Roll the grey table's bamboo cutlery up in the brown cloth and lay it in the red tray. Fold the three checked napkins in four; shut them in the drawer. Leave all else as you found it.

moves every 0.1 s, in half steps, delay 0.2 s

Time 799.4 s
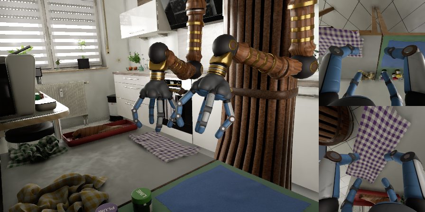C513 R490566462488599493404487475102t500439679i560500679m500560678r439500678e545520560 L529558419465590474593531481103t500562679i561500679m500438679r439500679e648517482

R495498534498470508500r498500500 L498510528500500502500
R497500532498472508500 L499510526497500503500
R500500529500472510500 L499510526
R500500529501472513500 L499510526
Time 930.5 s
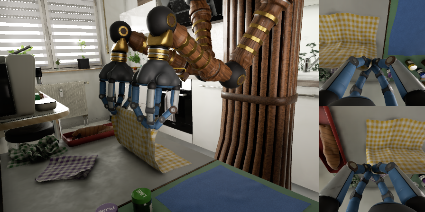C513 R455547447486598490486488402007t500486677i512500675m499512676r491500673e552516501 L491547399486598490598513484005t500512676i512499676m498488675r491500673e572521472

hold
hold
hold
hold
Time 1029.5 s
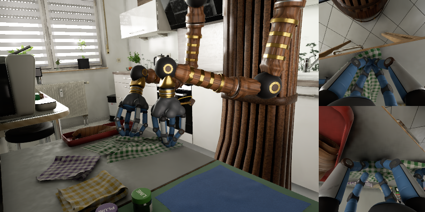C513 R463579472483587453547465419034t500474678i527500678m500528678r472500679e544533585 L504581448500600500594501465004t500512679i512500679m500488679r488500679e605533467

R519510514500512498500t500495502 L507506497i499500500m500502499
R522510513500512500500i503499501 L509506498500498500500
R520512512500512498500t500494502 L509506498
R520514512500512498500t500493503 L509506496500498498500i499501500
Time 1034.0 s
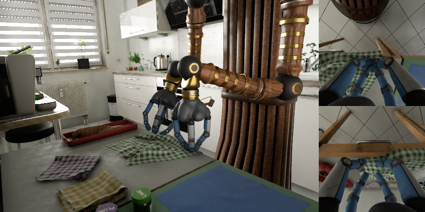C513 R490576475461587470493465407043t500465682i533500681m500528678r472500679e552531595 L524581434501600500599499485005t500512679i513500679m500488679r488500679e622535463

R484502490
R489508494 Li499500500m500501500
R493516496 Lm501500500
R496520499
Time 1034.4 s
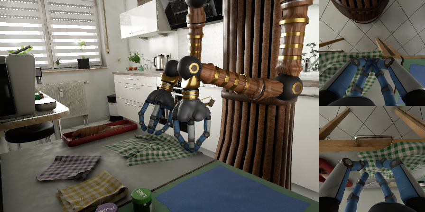C513 R486576471462587470492464407037t500472679i529500679m500528678r472500679e552532590 L524581434501600500599499485004t500512679i513500679m500488679r488500679e622535463

R500518502 Lr501500500
R501514504 Lt500499500m500501500
Lt500499500
hold
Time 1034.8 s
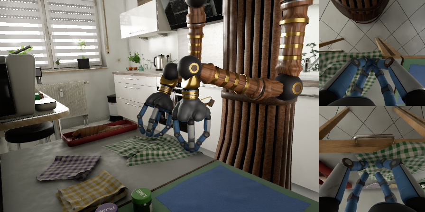C513 R485579471461587470492464407035t500473678i528500679m500528678r472500679e552532589 L524581434501600500599499485005t500512679i512500679m500488679r487500679e622535463

Lt500500499m500501499
Rt500497502
Lt500499499i498500499
Rt500496502 Lr502500499
Lt500499500m500501500
R502506500t500495502
Ri500499500
Rt500495502
Rt500495503 Li498500499
hold
Rt500494503 Lt500499499m500501499
R503506505 Li498500498
R509508508i500501500 Lt500498499
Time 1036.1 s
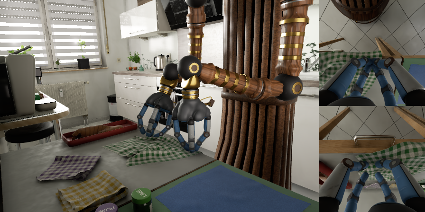C513 R485579471461587470492465407035t500474679i528499679m500528678r472500679e552532589 L524581434501600500599499485005t500512679i512500679m500488679r488500679e622535463

R514508511 Lt500499500r502499499
R516510514t500493503 Li499500500
R514512513
R514512513t500491503 Li499500500r502500499
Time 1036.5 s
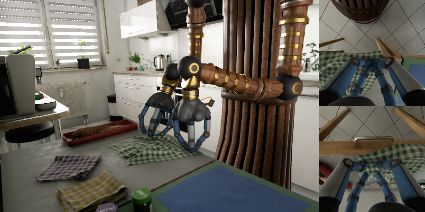C513 R486579472461587470492464407034t500474678i528500679m500528678r472500679e552532591 L524581434501600500599499485004t500512679i512500679m500488679r488500679e622535463

R516512514
R516512514t500489504i501499500
R514514513t500488505i502498501
R514514513
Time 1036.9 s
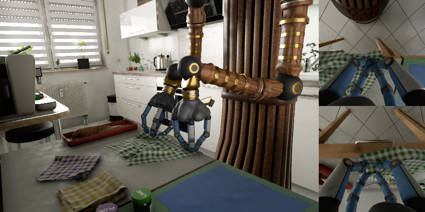C513 R489579474461587470492464407033t500476677i527501678m500528678r472500679e553531594 L524581434501600500599499485005t500512679i513500679m500487679r488500679e622535463

R514514513t500487505 Lm500502500
Rt500486506 Li498500500
Rt500485506i503498502 Lt500499499m500502499
Rt500484506i504498502 Lm500502499r501500499
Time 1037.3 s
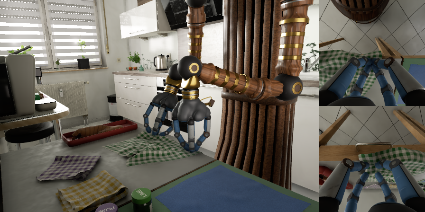C513 R491579475461587469493464407032t500476677i526501678m500528678r472500679e553530596 L524581434501600500599499485004t500512679i513500679m500488679r488500679e622535463

Li499500499r501500500
Rt500483507i505498502 Lt500499500i499500499
Rt500482507 Lr501500500
R503512507 L502502502500500502500t500499500
R503508507t500481507i505498502 L502498502
R502502509t500481507i505498502 L502492502498500502500i499500499m500501499
R502496511500502500500 L502486502497500503500
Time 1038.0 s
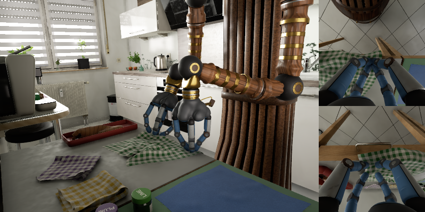C513 R491579475461587469493464407034t500474678i527500679m500528678r472500679e553530596 L524581434500600500599500485005t500512679i512500679m500488679r488500679e623535462

R502490511t500478504i506501500m500506500r494500500 L501482504497500505500t500504499i504500499m500495499r496500499
R502486509502500502500t500475502i509502499m500511500r489500500 L501480504497500505500t500511501i510500500m500490500r490500500
R504486509t500481498i513502499m500516500r484500500 L503482505494500507500t500514501i515500500m500485500r485500500
R507486508498500502500t500496496i516501499m500518500r482500500 L505486505492500510500t500517500i518500501m500482501r482500501
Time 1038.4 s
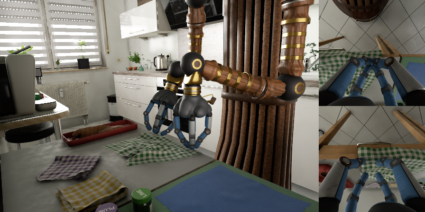C513 R491577476461587470492464407056t500455683i533499680m500530678r470500679e553530597 L524577434497600498599503485009t500515679i514500678m500486678r486500679e624535462

R509490508497500503500t500499497i517500500m500518501r482500501 L509486506491500514500t500517499i519500500m500481500r481500500
R510492512497500503500t500495498i518500500m500518500r482500500 L510486508488500516500t500518499i519500500m500481500r481500500
R509492514497500503500t500491499i515500500m500515500r485500500 L512488511488500516500t500517500i519500500m500481500r481500500
R509492514497500503500m500510500 L514490511488500516500t500517500i519500501m500482501r481500500
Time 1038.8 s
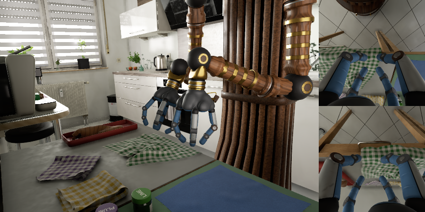C513 R493573477459586469493464407088t500444680i551500679m500551679r449500679e554529599 L525573434488599492598511485051t500536679i535500678m500465679r466500679e631535461

R513494515497500503500t500497500 L516492512488500516500t500517500i518500500m500482500r481500500
R515496517497500503500 L516492512488500516500t500517500i517500500m500483500r482500500
R513496517497500503500 L516494512488500516500i512500500m500488500
R513498517497500503500 L516496514488500516500
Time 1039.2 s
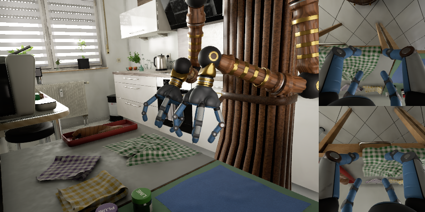C513 R495571480457584468494461408108t500436679i563500679m500563679r437500679e554528604 L528571436476595483596521483096t500559679i557500679m500443679r442500679e643534459

R513500515497500503500 L516498514488500516500
R513504515497500505500 L516502512488500516500
R513506515494500507500 L516506512488500516500
R515508517494500509500 L517508514488500516500
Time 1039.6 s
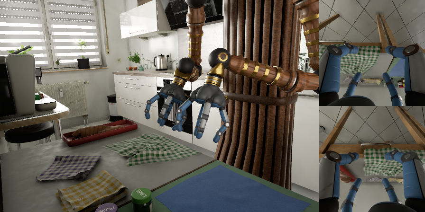C513 R498571484454582466495459409108t500436679i564500679m500563679r437500679e555525611 L531569438463589473593532481113t500567679i566500679m500434679r434500679e659530455

R515512517494500509500e496492518 L517512514486500516500e547480481
R515514517492500509500 L517514514486500516500
R513516517492500509500 L517516514488500516500
R511518515494500507500 L516518512488500516500
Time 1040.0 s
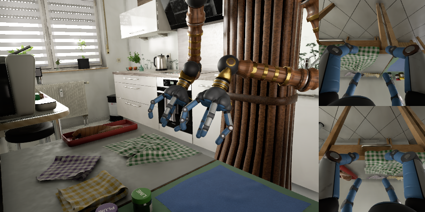C513 R501572486449577463498455411108t500436679i564500679m500563679r437500679e556522616 L534571440454582466589540478113t500567679i566500679m500434679r433500679e668526453

R510518510494500507500 L512518511488500516500
R506518509494500507500 L509520508491500514500
R503520507494500507500 L505520507492502510500
R501524504497500505500 L503524505494502507500
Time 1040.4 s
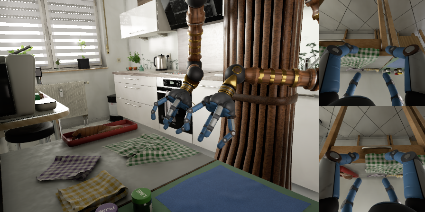C513 R503576489444572459501451413108t500436679i564500679m500563679r437500679e558518622 L537575442444572459583549474113t500567679i566500679m500434679r433500679e678521451

R502528502497500503500 L501528504497500505500
R502530502497500503500 L502530502497500503500
R502530502497500503500 L502532502497500503500
R500530502495500503500 L500532502497500503500
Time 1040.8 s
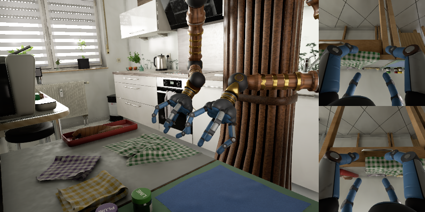C513 R503580489442569457502449414108t500436679i564500679m500563679r437500679e559518623 L537579442441568457581552472113t500567679i566500679m500434679r433500679e680520452

R499530504497500503500 L500530502497500503500
R501526504497498503500e493508486 L500526502497500503500e493502494
R500520500497498503500e491508486 L500520502497500503500
R498514500497500503500e495510485 L498514502
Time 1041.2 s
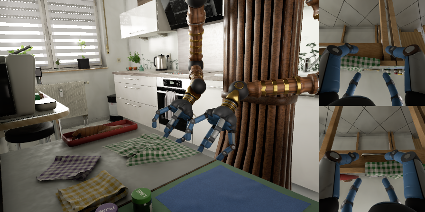C513 R503587489440567456504447415108t500436679i564500679m500563679r437500679e560518622 L537586442439566455579553471113t500567679i566500679m500434679r433500679e680520453

R493510496 L495508497500500502500
R487506493 L488506491
R480504488 L480506488
R477504485 L478504487
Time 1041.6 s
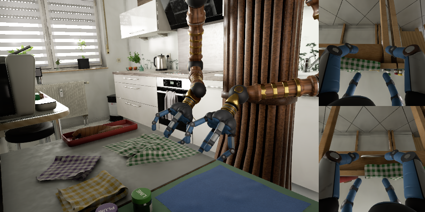C513 R501589487439565455505446416108t500436679i564500679m500563679r437500679e559519621 L535588440438564454578555471113t500567679i566500679m500434679r433500679e679521452

R478502487 L479502485
R480502488 L480500488
R480500488 L480500490
R482500488 L482502488
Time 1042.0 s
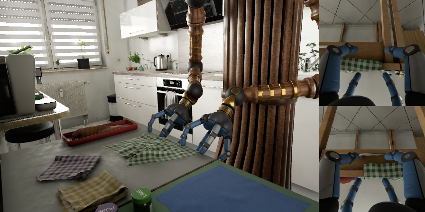C513 R497589484439565455505446416108t500436679i564500679m500563679r437500679e558521618 L531589437438564455578555471113t500567679i566500679m500434679r433500679e676523453

R482502488 L482502488
R480502488 L480500488
R482502490 L482500490
R486502491 L485500493
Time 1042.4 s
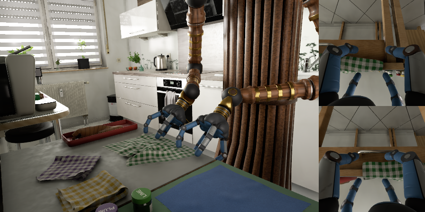C513 R492589481439565455505446416108t500436679i564500679m500563679r437500679e557523615 L526589434438564454578555471113t500567679i566500679m500434679r433500679e672524453

R487500493 L487500493
R491500496 L491502494
R496502499 L497502497
L500502502
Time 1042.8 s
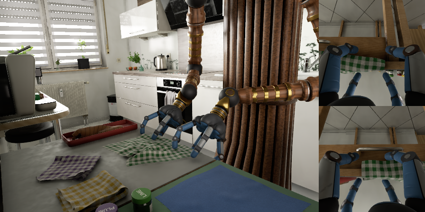C513 R489589478439565455505446416108t500436679i564500679m500563679r437500679e556524612 L523589431438564455578555471113t500567679i566500679m500434679r433500679e669526453

hold
hold
R500502502
hold
hold
R500502502
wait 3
L505496497t500498500i498500500m500502500r502500500
R500500502t500503500i497500500m500498500r502500500 L506492493t500494499i492500499m500508499r508500499
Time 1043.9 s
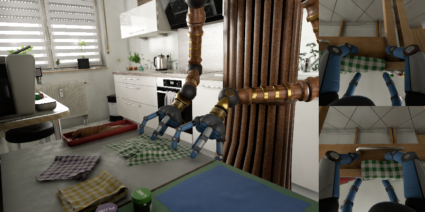C513 R488590478439565455505446416108t500436679i564500679m500563679r437500679e556524611 L522589431438564455578555471113t500567679i566500679m500434679r433500679e669526453

R498490502t500504499i495500499m500495499r505500499 L505492497t500495500i495500500m500505500r505500500
R498482502t500502500i498500500m500498500r502500500 L502492500t500497500i496500500m500504500r504500500
R502486502t500502500i498500500m500498500r502500500 L502494502t500493499i490500499m500510499r510500499
R503492505t500505499i493500499m500493499r507500499 L503494505t500495500i496500500m500505500r504500500
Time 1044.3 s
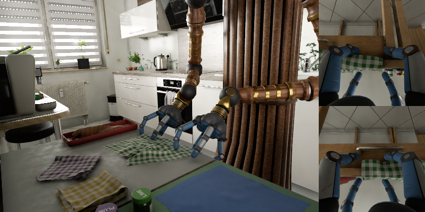C513 R488589478439565455505446416104t500438679i561500679m500562679r438500679e556524611 L523588430438564455578555471103t500562679i561500679m500439679r439500679e670525453

R505494505t500504500i495500500m500495500r504500500 L505494507t500499500m500502500e498500491
R505496505r503500500 L507494508t500496499i494500499m500505499r506500499
R509498508t500506499i492500499m500492499r508500499 L509496508t500498500i498500500m500502500r502500500
R512498511t500504500i496500500m500496500r504500500e493502496 L510498510i498500500m500502500r502500500
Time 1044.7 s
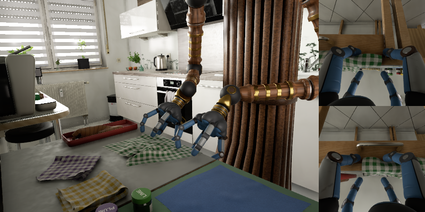C513 R488586478439565455505446416094t500443678i556500678m500556678r444500678e556524612 L524586430438564455578555471093t500557679i556500679m500445679r444500678e670525452

R512498511t500504501i496500501m500497501r504500501 L512498513t500495500i493500499m500507499r507500499
R510498510t500500501i498501500m500499500r501500500 L512498511t500492499i489500498m500511498r511500498
R510498510t500505499i491500498m500491498r508500498 L510498508t500489497i484500496m500516496r516500496
R509496508t500504500i496500500m500496500r504500500 L509496508t500491498i488500497m500511497r511500497
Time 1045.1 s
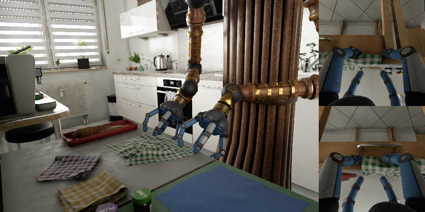C513 R491585480439565455505446416084t500448679i552500679m500552679r448500679e556523614 L526585432438564455578555471082t500552678i550500678m500451678r450500678e673524452

R507494508t500504500i497500501m500497501r503500501 L507494508t500491498i489500497m500511497r511500497
R507496508t500504500i498500501m500498501r502500501 L507494508t500495500i492499499m500505500r505500500
R505496505t500504500i496500500m500496500r504500500 L507494508t500494499i490499498m500507499r506500499
R505496505t500504500i495500500m500496500r504500500 L505496505t500494499i491500498m500508499r507500499
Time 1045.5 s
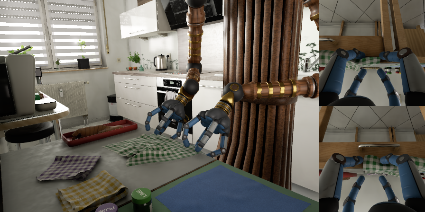C513 R492584481439565455505446416076t500452679i547500679m500547678r453500678e556522616 L528584433438564454579555471058t500542676i539501676m500464674r464500674e674523452

R505498505t500504500i495500500m500496500r504500500 L503498505t500493499i492500498m500508498r508500498
R503500505t500504500i495500500m500496500r504500500 L503500505t500494499i494500498m500507498r507500498
R503500505t500504500i496500500m500496500r504500500 L503500505t500495499i495500499m500505499r506500499
R503500505t500504500i495500500m500496500r504500500 L503498505t500496499i495500499m500505499r505500499
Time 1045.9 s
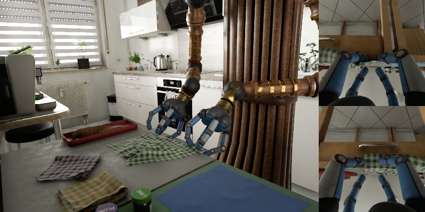C513 R493583482439565455505446416066t500457678i542500679m500543679r457500678e557521617 L529583434438564455578555471041t500534675i528500673m500473673r472500673e675523452

R503500505t500504500m500496500r504500500 L503498505t500497500m500504500r504500500
R503498505t500504500i495500500m500496500r504500500 L503498505t500497500i496500500m500504500r503500500
R503498505t500504500i496500500m500496500r504500500 L503498505t500497500i497500500m500503500r503500500
R503500505t500504500i495500500m500496500r504500500 L503498505t500497500i496500500m500503500r503500500
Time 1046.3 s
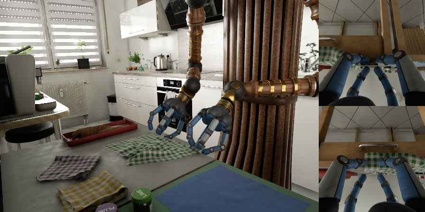C513 R494582482439565455505446416056t500462678i537500679m500538679r462500678e557521617 L529582434438564455578555471029t500528674i522500672m500479672r478500672e675523452

R503500505t500504500i496500500m500496500r504500500 L503500505t500497500m500503499r504500499
R503500505t500504500i495500500m500496500r504500500 L503500505t500497500i497500499m500504499
R503500505t500504500i496500500m500496500r504500500 L503498505t500497499i497500499r503500499
R505500505t500504500i495500500m500496500r504500500 L503498505t500497500i497500500m500503500r503500500
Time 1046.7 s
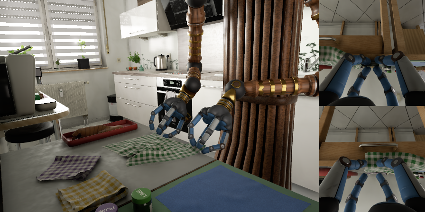C513 R495582483439565455505446416047t500467678i532500679m500533679r467500679e557521618 L530582435438564455578555471022t500524674i518500672m500482672r482500672e676522452

R505500505t500504500i496500500m500495500r504500500 L503500505t500497500i497500500r503500500
R503500505t500504500i495500500m500495500r504500500 L503500505i497500500m500502500
R503500505t500504500m500495500r504500500 L505500505t500497499i497500499m500503499r503500499
Rt500504500i495500500m500495500r505500500 Li497500499m500504499r503500499
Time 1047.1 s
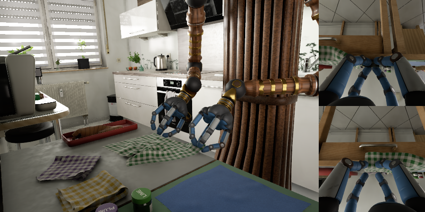C513 R495581483439565455505446416037t500472678i527500679m500528679r471500679e557520618 L531581435438564454578555471015t500521674i515500672m500486672r485500671e677522452

R503500503t500504500i496500500m500495500r505500500 L503502505t500498500
R503500503t500504500m500496500r505500500 L503502505t500506506i508499507m500491507r490500508
Rt500502499i496500498m500496498r503500498 Lt500506506m500492507r491500508
Rt500500501i499500500m500499500r501500500 Lt500502504i505499506r494500506
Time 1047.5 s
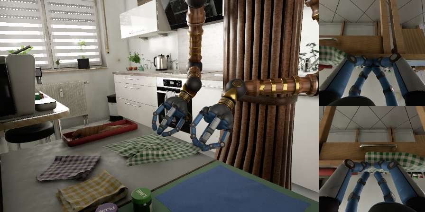C513 R496581483439565455505446416024t500478678i521500679m500522679r477500679e558520619 L531581435438564455578555471011t500518674i514501672m500487672r487500671e677522452

Rt500501500i496500499m500497499r503500499 Lt500500501i502500501m500498501r499500501
Rt500506497i491500495m500492496r508500496 Lt500494497i492500496m500508496r508500496
Rt500501500i501500500m500500501r501500501 Lt500489494i485500492m500515492r515500492
Rt500500501i502500502m500502502r498500502 Lt500489494i484500492m500516492r516500492
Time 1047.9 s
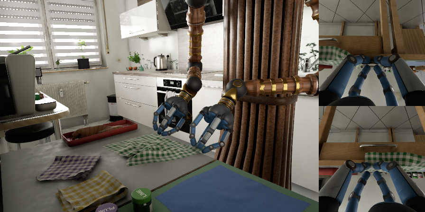C513 R496581484439565455505446416019t500480679i518500678m500519678r480500678e558520619 L532581435438564455578555471022t500522679i520500678m500480678r479500678e677522452

Rt500497501i504500502m500503502r496500502
R503502505t500503498i495500497m500495497r505500497 L503500505
Rt500503500i497500500m500496500r504500500
R503502505t500503501 L503502505t500495498
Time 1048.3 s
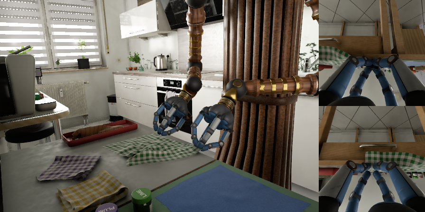C513 R496581484439565455505446416018t500481678i518500679m500518679r481500679e558520619 L532581435438564455578555471006t500515675i512502674m498489674r488501674e677522452

R503502505t500502502i499500502m500498502r501500502 L503504505
R503502505t500504501i496500501m500496501r504500501 L503502505m502509495
R503502505t500505500i495500500m500495500r505500500 L503502505t500495497i491498495
R503502505t500506500i495500500m500494500r506500500 L503502505i490498495m502510495r509500495
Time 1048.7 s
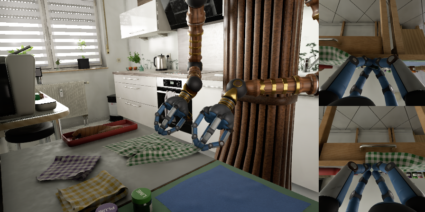C513 R497581484439565455505446416011t500484679i515500679m500515679r484500679e558520619 L532581436438564455578555471006t500514675i512502675m498489674r488501674e678521452

R503502505t500506499i494500499m500493499r506500499
Rt500506499i493500499r507500499 Lt500494497
Rt500506497i492500496m500491495r508500496
Rt500507496i491500495m500490495r509500495 Lr510499495
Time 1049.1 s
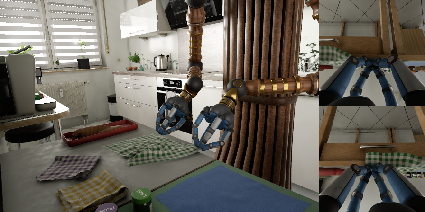C513 R497581484439565455505446416003t500489680i512500680m500511681r488500680e558520620 L533581436438564455578555471006t500514675i511502675m498489675r488501675e678521452

Ri491500495r509500495
Rt500507497 Lm502511494
Li489498494
Rt500506497
Rm499491495 Lr510500494
Lt500493497
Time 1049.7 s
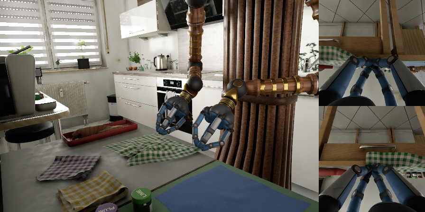C513 R497581484439565455505446416002t500490681i511500681m500511681r488500681e558520620 L533581436438564455578555471005t500514676i511502675m498489675r489500675e678521452

Ri492501496r508500496
hold
Lt500493496m501512493r511500494
Rm499492495 Li489498494
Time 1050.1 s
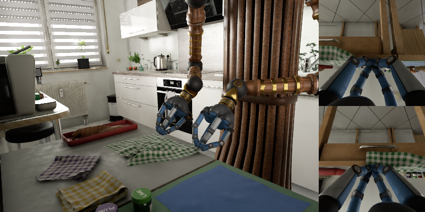C513 R497581484439565455505446416002t500490680i511500681m500511681r488500681e558520620 L532581436438564455578555471005t500514676i511502675m499489676r489500675e678521452

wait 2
Rt500505497i493500496
Rr507499496
hold
Rt500505497m500492496
R502502502t500504497i494501496m500493496r506499496
R505502505t500491500i507501499m499506499r493499499
R509502508t500469502i526501502m499526502r474499502
R508502510t500454500i544501501m499541500r457500501
